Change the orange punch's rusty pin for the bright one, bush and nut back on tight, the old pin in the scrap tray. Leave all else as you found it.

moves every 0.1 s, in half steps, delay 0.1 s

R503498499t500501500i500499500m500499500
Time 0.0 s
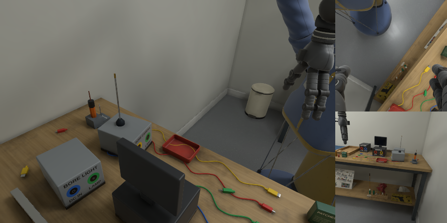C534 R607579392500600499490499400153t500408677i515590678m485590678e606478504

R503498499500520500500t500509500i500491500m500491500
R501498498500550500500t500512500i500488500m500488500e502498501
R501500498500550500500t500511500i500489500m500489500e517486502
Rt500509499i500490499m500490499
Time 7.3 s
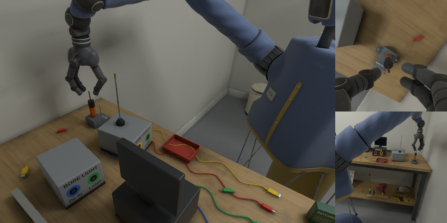C534 R424597431494600501401494513037t500469677i515529678m485529678e516503499

R504496497
R505494496
hold
hold
hold
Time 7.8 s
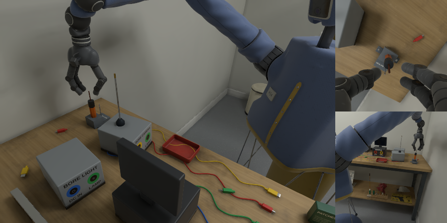C534 R424597430494600501401494513037t500469677i515529678m485529678e516503499

R508504493t500505500i500495500m500495500
R514514487500502500500
R513532489t500505500
R507546495e482526504
R503544499t500507498i500495499m500495499e485524503
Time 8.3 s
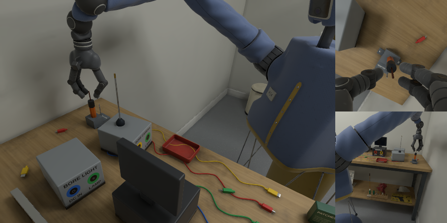C534 R426601429494600501401494514029t500474676i515525678m485525678e515505500

R503532499t500503499i500498499m500498499e486520502
R504516497t500499500i500500501m500500501
Ri500502501m500502501
Rt500497501
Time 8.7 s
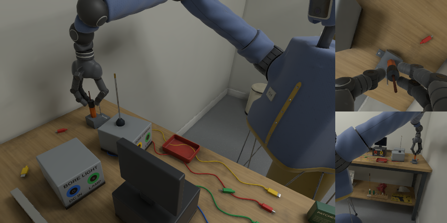C534 R426608429494600501401494514022t500478675i515522677m485522677e513508502

Rt500503501i500496500m500496500
Ri500495500m500495500
Rt500505500i500495500m500495500
Rt500505500i500495500m500495500
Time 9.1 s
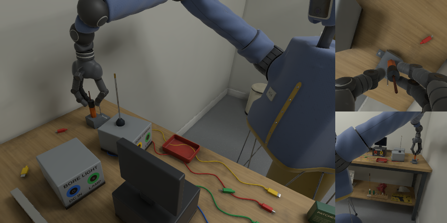C534 R426608429494600501401494514019t500478677i515520678m485520678e513508502

Rt500505500i500495500m500495500
Rt500505500i500495500m500494500
Rt500503499i500497499m500497499
Rt500509496i500493497m500493497
